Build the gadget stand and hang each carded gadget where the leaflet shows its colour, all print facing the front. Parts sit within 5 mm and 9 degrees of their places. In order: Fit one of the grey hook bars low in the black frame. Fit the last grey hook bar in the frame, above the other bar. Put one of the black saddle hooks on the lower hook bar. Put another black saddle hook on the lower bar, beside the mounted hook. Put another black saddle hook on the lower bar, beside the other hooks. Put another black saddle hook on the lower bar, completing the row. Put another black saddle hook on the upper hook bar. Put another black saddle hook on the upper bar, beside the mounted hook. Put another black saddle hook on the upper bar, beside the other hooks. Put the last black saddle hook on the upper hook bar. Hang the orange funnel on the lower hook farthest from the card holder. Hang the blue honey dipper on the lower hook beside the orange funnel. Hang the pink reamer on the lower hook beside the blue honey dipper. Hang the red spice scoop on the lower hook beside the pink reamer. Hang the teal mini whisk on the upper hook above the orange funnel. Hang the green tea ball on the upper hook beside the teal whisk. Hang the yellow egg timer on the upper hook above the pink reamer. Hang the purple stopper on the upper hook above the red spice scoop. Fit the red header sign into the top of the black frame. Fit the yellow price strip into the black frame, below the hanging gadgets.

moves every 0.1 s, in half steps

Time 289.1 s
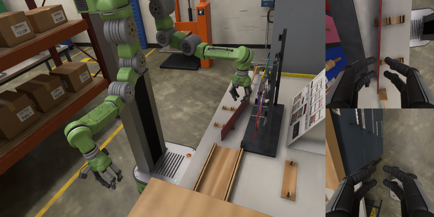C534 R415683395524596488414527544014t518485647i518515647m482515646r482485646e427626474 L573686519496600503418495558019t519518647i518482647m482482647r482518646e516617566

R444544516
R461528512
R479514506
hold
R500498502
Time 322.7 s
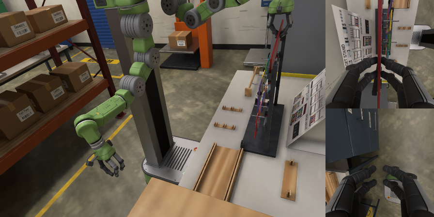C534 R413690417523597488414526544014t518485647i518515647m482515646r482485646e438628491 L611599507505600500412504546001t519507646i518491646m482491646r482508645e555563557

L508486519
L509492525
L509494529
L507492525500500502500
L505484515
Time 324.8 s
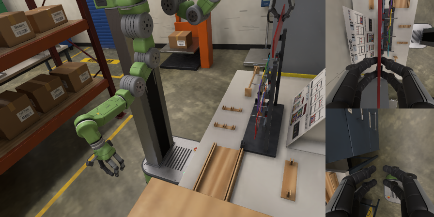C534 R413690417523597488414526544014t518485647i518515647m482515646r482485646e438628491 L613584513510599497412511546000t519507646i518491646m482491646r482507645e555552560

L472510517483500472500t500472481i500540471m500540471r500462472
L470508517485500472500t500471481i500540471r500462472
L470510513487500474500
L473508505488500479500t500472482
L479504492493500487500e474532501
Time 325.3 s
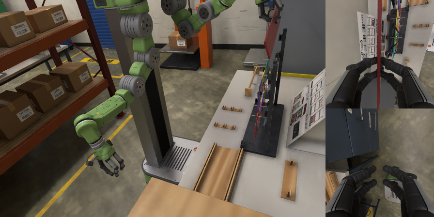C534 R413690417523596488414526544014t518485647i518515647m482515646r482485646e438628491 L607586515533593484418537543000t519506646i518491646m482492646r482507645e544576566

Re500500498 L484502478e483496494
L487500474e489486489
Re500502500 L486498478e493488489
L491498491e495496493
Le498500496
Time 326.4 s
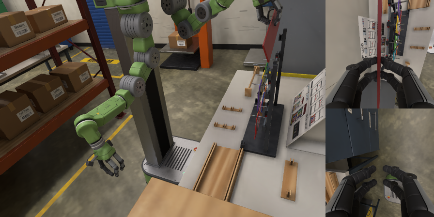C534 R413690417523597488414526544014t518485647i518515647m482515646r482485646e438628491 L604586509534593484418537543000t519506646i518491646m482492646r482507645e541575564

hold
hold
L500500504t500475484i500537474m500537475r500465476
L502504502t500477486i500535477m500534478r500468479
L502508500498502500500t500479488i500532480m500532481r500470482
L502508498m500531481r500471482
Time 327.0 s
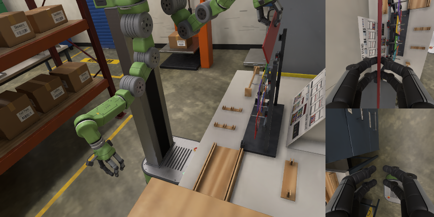C534 R413690417523597488414526544014t518485647i518515647m482515646r482485646e438628491 L605588509534593483418537544000t519507646i518491646m482491646r482507645e541576564

L502508498t500480488i500531481m500530482r500472483
L500508500498500502500t500480489i500530482m500529483
L500508500t500481489r500473484
L502508500
L502508498498500500500i500529483
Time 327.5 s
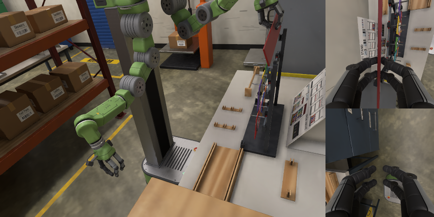C534 R413690417523597488414526544014t518485647i518515647m482515646r482485646e438628491 L606590508533593483418537543000t519507646i518491646m482491646r482507645e542577564

L502508498t500481490m500528484
L502508500498500500500
L502508500
L502508500498500502500
L500508500
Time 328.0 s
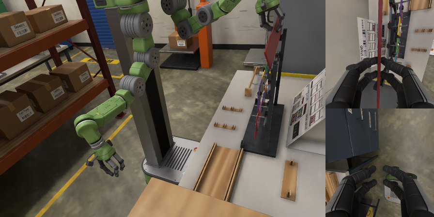C534 R413690417523597488414526544014t518485647i518515647m482515646r482485646e438628491 L606593506532593482418537543000t519507646i518491646m482491646r482507645e542579564

L500508502498500500500r500474485
L500510504
L498510504
L498510504
L498508504
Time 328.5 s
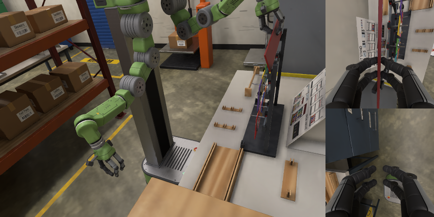C534 R413690417523597488414526544014t518485647i518515647m482515646r482485646e438628491 L606596506532593481418537543000t519507646i518491646m482491646r482507645e542582564

L498508504
L495508506
L500506504503500508500
L504504500508500517500
L508502497510502521500
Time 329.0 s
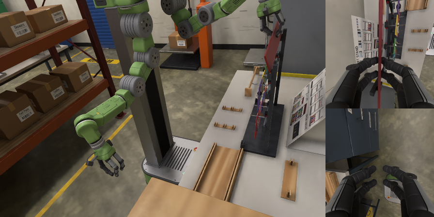C534 R413690417523597488414526544014t518485647i518515647m482515646r482485646e438628491 L607599506525596485415529544000t519507646i518491646m482492646r482507645e544579563

L510502497510502521500
Re500502498 L512500499510500521500e534454479
Re500504498 L512502501510500519500e534460479
Re500504498 L512502503508500517500e532464481
Re500504498 L508502503506500515500e528470485
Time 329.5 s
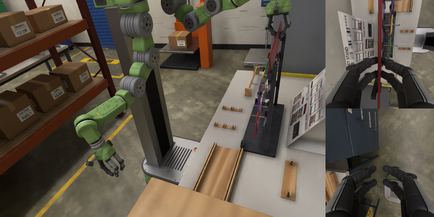C534 R413690417523597488414526544014t518485647i518515647m482515646r482485646e438629491 L610600505506600494412508546000t519507646i518491646m482492646r482507645e552567558

L506504501505500513500
L502508502503500506500
L498508502
L498508504
L498508504
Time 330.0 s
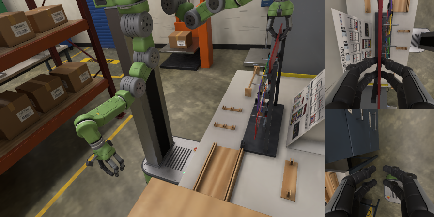C534 R413690417523597488414526544014t518485647i518515647m482515646r482485646e438629491 L610602505502600497411503546000t519507646i518491646m482492646r482507645e555564557

L498508504
hold
hold
hold
hold
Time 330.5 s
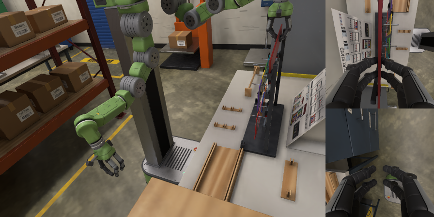C534 R413690417523597488414526544014t518485647i518515647m482515646r482485646e438629491 L610603505502600496411504546000t519507646i518491646m482492646r482507645e555565557

hold
L500498504
hold
Li500528484r500473484
hold
L498500504t500483491i500526486m500525487r500475486
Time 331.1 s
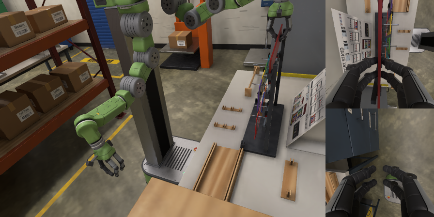C534 R413690417523597488414526544014t518485647i518515647m482515646r482485646e438629491 L610602505502600497411504546000t519507646i518491646m482492646r482507645e555565557

Lt500492497i500512495m500512495r500488495
Lt500501500i500500501m500500501r500500501
Lt500501500i500499500m500499500r500501500
Lt500502499i500499499m500499499r500501499
Lt500502499i500498499m500498499r500502499
Lt500503500i500497500m500497500r500503500
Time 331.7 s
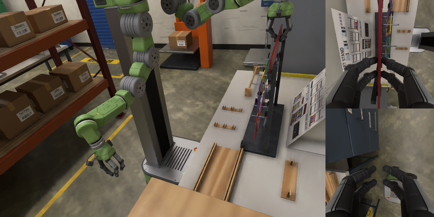C534 R413690417523597488414526544014t518485647i518515647m482515646r482485646e438629491 L610603505502600497411504546005t519510646i518489646m482489646r482510646e555565557

Lt500510500i500490500m500490500r500511500
Li500492500m500492500r500509500
Lt500507500m500494500r500507500
Lr500503501
hold
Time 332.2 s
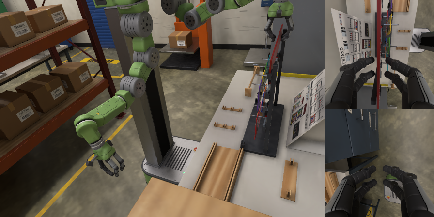C534 R413690417523597488414526544014t518485647i518515647m482515646r482485646e438629491 L610603505502600497411504546024t519520646i518480646m482481646r482520646e555565557

hold
R489474505 L498476504t500498500i500502500m500501500r500498500
R479446508e496490498 L497454506t500496499i500507498m500507498r500493498e504470496
R467420509e494492497 L495438506t500499500i500502500m500501500r500498500e504458496
R461408510e489494493 L497436510t500497499i500506498m500506498r500494498e506452497
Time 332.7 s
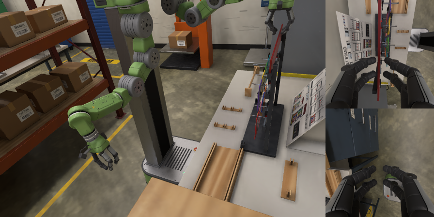C534 R408677418523597487414526544014t518485647i518515647m482515646r482485646e437628490 L610593505502600497411504546018t519518646i518484646m482484646r482516646e555559557

R465412508 L508442519t500491497i500513495m500513495r500487495
R473432507 L525460533500498500500t500501501i500498501m500498501r500502501
R485462506 L550482558500494500500e532486521
L572498580500492500500e543504533
L585506595500490500500t500502501
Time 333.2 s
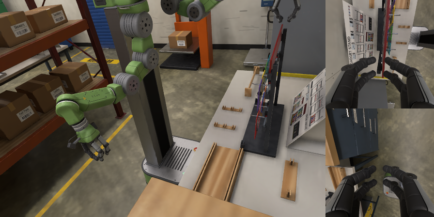C534 R404666419523596488414526544014t518485647i518515647m482515646r482485646e433622488 L622586519502600497409503542019t519518647i518483646m482483646r482517647e562552561

L590510602500490500500
L585520605500486500500
R498498502 L577530607500480500500
L563550605500474498500
L551566604500470498500
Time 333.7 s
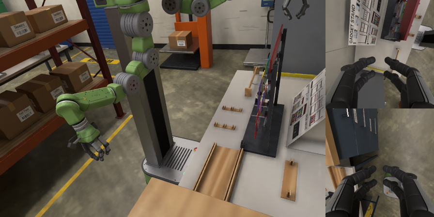C534 R404666419523596488414526544014t518485647i518515647m482515646r482485646e433622488 L644596546502600498403502525020t519518647i518482647m482482646r482518647e574556575

L538586600500464500500
L524596595500460500500
L515604590500458500500
L509604585500458500500
Re502498500 L507606585502458500500e496588542
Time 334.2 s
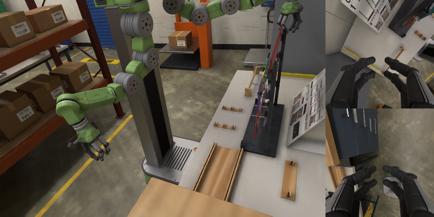C534 R404666419523597488414526544014t518485647i518515647m482515646r482485646e433622488 L650623571501600498401501487020t519518647i518482647m482482646r482518647e576577588

Re502496500 L505608585502456500500e496586540
L499608582500454500500
L490606577500454500500
L474604572500454500500
L459600564502454500500
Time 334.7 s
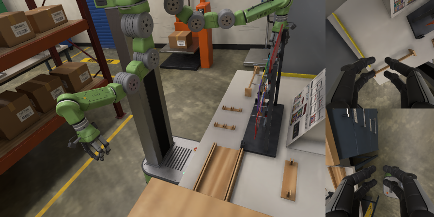C534 R404666419523597488414526544014t518485647i518515647m482515646r482485646e433622488 L647652591501600499415500447020t519518647i518482647m482482646r482518647e572599599

L444596552502454500500
L431590543500454502500
Re504478504 L420582532500456502500e428582517
L417572523502460502500
L428556517502468502500
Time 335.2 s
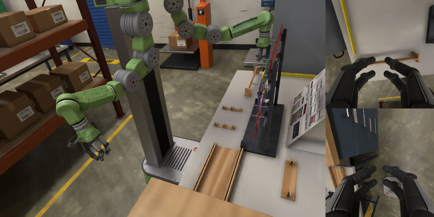C534 R404666419523596488414526544014t518485647i518515647m482515646r482485646e433619488 L628674601500600500443500418020t519518647i518482647m482482646r482518647e553620604

L445540510500476502500
L469520505500486500500
hold
L498500502
L498500502500502502500
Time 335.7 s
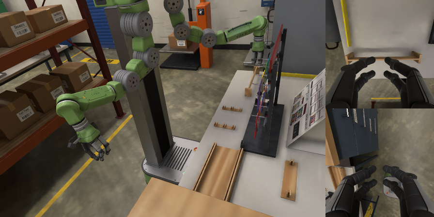C534 R404666419523597488414526544014t518485647i518515647m482515646r482485646e433619488 L622678602500600500451500413020t519518647i518482647m482482646r482518647e546625605

hold
B501500500
B507504500
B518510500
B531517499
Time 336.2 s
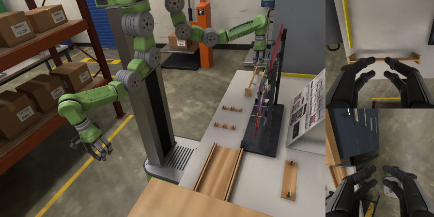C534 R408666419524596488414527544014t518485647i518515647m482515646r482485646e437619488 L626677602501600500450501413020t519518647i518482647m482482646r482518647e550625605

B541523499
B548527499
B550527500
B547525499
B539522499
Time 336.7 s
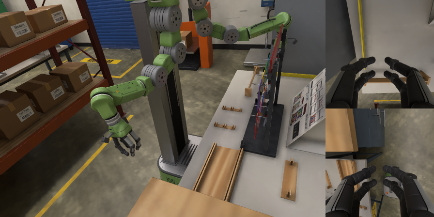C534 R439665420523597488414526544014t518485647i518515647m482515646r482485646e465619489 L658679602499600500450500414020t519518647i518482647m482482646r482518647e578625605

B529516499
B516509500
hold
hold
hold
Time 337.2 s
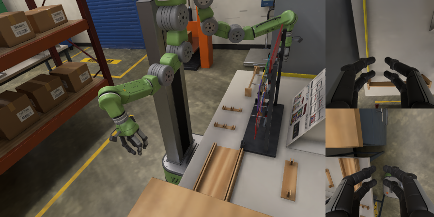C534 R444666421523596488414526544014t518485647i518515647m482515646r482485646e474619490 L663678602500600500450500413020t519518647i518482647m482482646r482518647e587625606

hold
hold
hold
hold
hold
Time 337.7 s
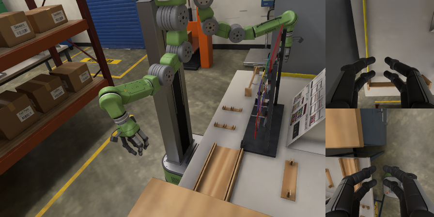C534 R445666420523597488414526544014t518485647i518515647m482515646r482485646e474619490 L664678602499600500450500414020t519518647i518482647m482482646r482518647e587625606

hold
hold
L504510523
L512524543
L523538553
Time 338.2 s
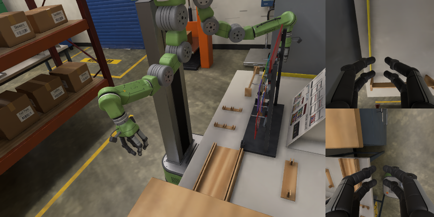C534 R444666420523597488414526544014t518485647i518515647m482515646r482485646e474619490 L665681608499600500450500414020t519518647i518482647m482482646r482518647e588625607

L533548554
L528548543
L517542528
L508538515
L503536506
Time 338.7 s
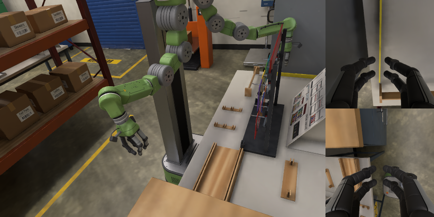C534 R444666421523597488414526544014t518485647i518515647m482515646r482485646e474619490 L671694616499600500450499413020t519518647i518482647m482482646r482518647e595625611

L502534502
L500530502
L500518502
L498506502
hold
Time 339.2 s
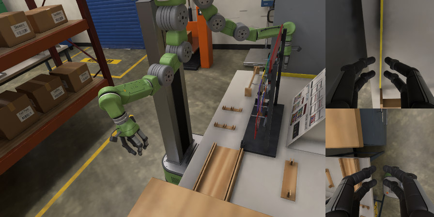C534 R444666421523597488414526544014t518485647i518515647m482515646r482485646e474619490 L671699616500600500450500413020t519518647i518482647m482482646r482518647e595626611

hold
hold
hold
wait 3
L498500498
hold
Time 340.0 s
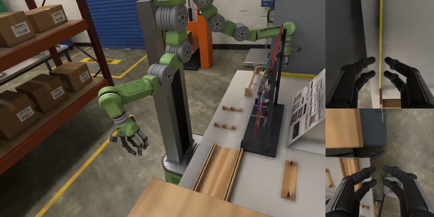C534 R444666421523597488414526544014t518485647i518515647m482515646r482485646e474619490 L671699616500600500450500414020t519518647i518482647m482482646r482518647e595626611

hold
hold
L498516500500498500500
L496532500
L494536499
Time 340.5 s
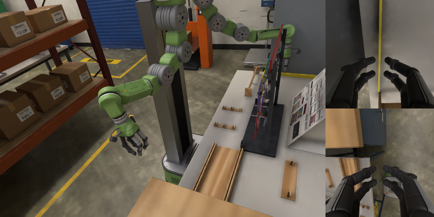C534 R444666421523597488414526544014t518485647i518515647m482515646r482485646e474619490 L671704615499600500451500413020t519518647i518482647m482482646r482518647e596626611

L496532502498498498500
L498530502
L496528502
L498524500
L500522502
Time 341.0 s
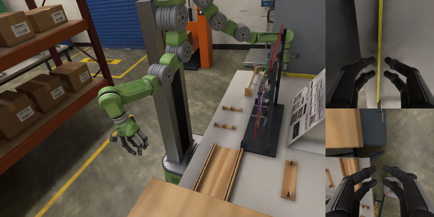C534 R444666421523597488414526544014t518485647i518515647m482515646r482485646e474619490 L670712615500600499451500413020t519518647i518482647m482482646r482518647e596627611

L500512502
hold
hold
Lt500496500i500503500m500502500r500497500
Lt500494500i500505500m500505500r500495500
Lt500494500r500495500
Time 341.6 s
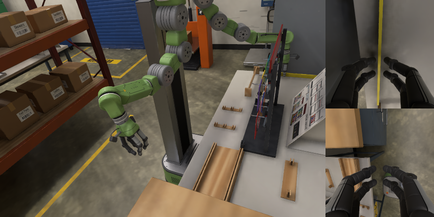C534 R444666421523597488414526544014t518485647i518515647m482515646r482485646e474619490 L670713615500600499451500413015t519515647i518484647m482484647r482516647e597627611

Lt500494500i500505500m500505500r500495500
Lt500494500i500505500m500505500r500495500
Lt500494500i500505500m500505500r500495500
Lt500494500i500505500m500505500r500494500
Lt500500499i500500499m500500499r500494500
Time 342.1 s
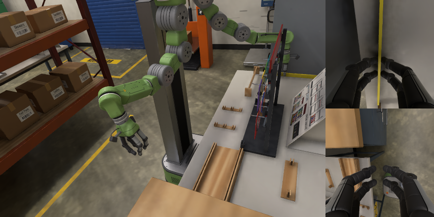C534 R444666421523597488414526544014t518485647i518515647m482515646r482485646e474619490 L670712615500600499451500413003t519508648i518489647m482489647r482509647e597627611

Lt500492496i500510496m500509496r500492496
Lt500481490i500526486m500526486r500476486
Lt500472483i500539474m500539474r500464474
Lt500470480i500542470m500542470r500462471
Lm500540471
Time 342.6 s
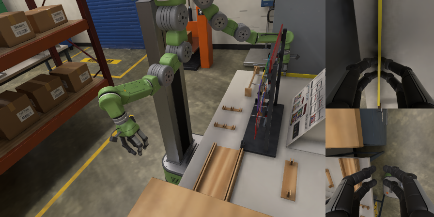C534 R444666421523597488414526544014t518485647i518515647m482515646r482485646e474619490 L670713615500600499451500413000t519506646i518491646m482491646r482506646e597627611

hold
Li500541470
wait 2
L498480500
L498460500
L498448502
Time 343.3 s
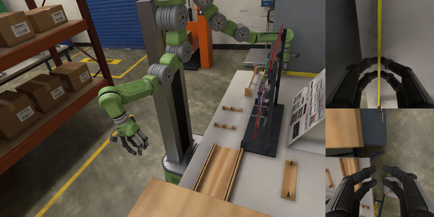C534 R444666421523597488414526544014t518485647i518515647m482515646r482485646e474619490 L670709615500600500451500413000t519506646i518491646m482491646r482506646e595627611

L491448505
L477446512
L458446518500498502500
L433440527500496502500e435526505
L409434539500496502500
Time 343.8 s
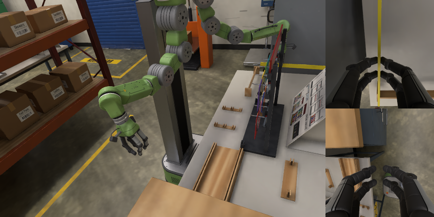C534 R444666421523597488414526544014t518485647i518515647m482515646r482485646e474619490 L662693619501600500453500412000t519506646i518491646m482491646r482506646e584631612

L399434546500496502500
L400442548500494502500
L414464553
L430486557500496504500
L455502544500492504500
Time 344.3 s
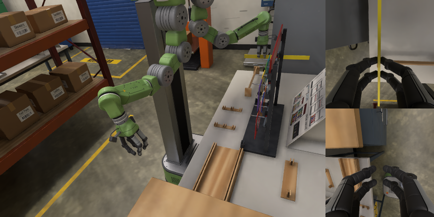C534 R444666421523596488414526544014t518485647i518515647m482515646r482485646e474619490 L638681632501600500456500410000t519506646i518491646m482491646r482506646e564633614

L482508520500492502500
L520508486
L551504453500502502500
L576500432500506502500
Re500498500 L589500419500508500500e574486486
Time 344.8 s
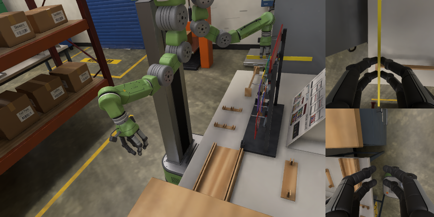C534 R444666421523596488414526544014t518485647i518515647m482515646r482485646e474619490 L645682625499600500457500410000t519506646i518491646m482491646r482506646e571632613

L591500419500508498500
L582500426498508498500
L565498440498506498500
L547500457498504498500
L524498478
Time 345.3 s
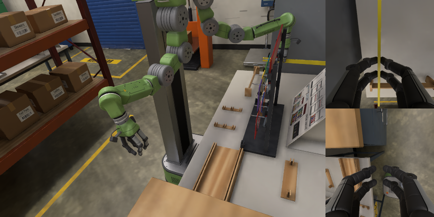C534 R444666420523597488414526544014t518485647i518515647m482515646r482485646e474619490 L665683607499600500452499412000t519506646i518491646m482491646r482506646e589626608

hold
hold
Lt500472482i500542469
hold
B495495500
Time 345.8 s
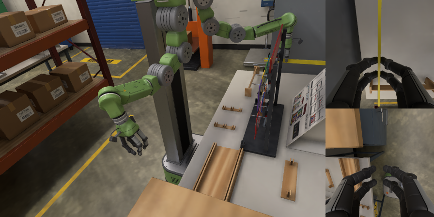C534 R444666421523596488414526544014t518485647i518515647m482515646r482485646e474619490 L666682606500600499452499413000t519506646i518491646m482491646r482506646e589625607

B486487500
L494496499 B476478500
B467470500
B460464500
B456460501
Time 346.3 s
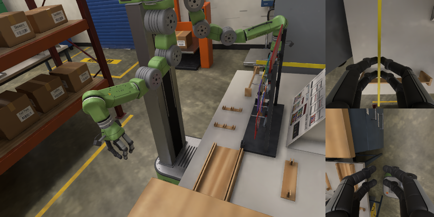C534 R426666416523597488414526544014t518485647i518515647m482515646r482485646e455619485 L648683601500600499452499412000t519506646i518491646m482491646r482506646e570626603

B454458501
B455458500
B458461500
B463466500
B470473500
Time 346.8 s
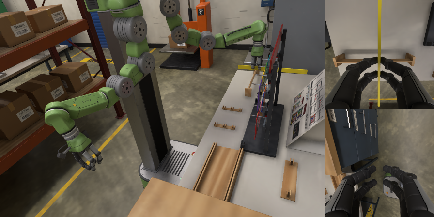C534 R395666407523596488414526544014t518485647i518515647m482515646r482485646e425619476 L616682593500600500452500412000t519506646i518491646m482491646r482506646e540626594

B478480500
B488489500
hold
hold
hold
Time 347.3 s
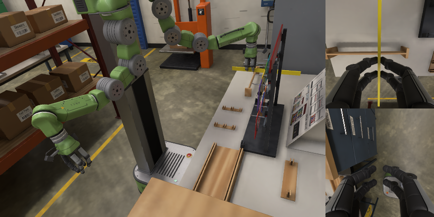C534 R388666405523596488414526544014t518485647i518515647m482515646r482485646e418619475 L609682591500600499452500412000t519506646i518491646m482491646r482506646e532625592

hold
hold
hold
hold
hold
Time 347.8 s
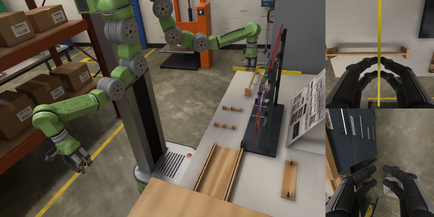C534 R387666405523596488414526544014t518485647i518515647m482515646r482485646e417619474 L609682591500600499452500412000t519506646i518491646m482491646r482506646e532626592

hold
L492486515502510500500
L483468528504520500500
L474450539504530500500
L471440547506538503500
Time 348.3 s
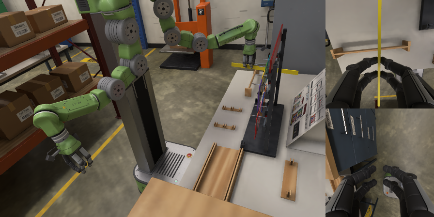C534 R388666405523597488414526544014t518485647i518515647m482515646r482485646e417619474 L606677596500600502440501420000t519506646i518491646m482491646r482506646e530625594

L473440545508544503500
L480444538510548503500
L485450531510548503500
L490454521510546505500
L497460510510546503500
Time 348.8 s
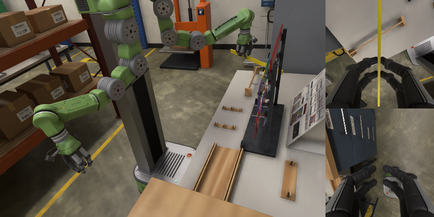C534 R388666405523597488414526544014t518485647i518515647m482515646r482485646e417619474 L601662605501600510412505452000t519506646i518491646m482491646r482506646e527622595

L502466500510546503500
L507474491510546503500
L512478483508546503500
L519484474508546503500
L524488466510546503500
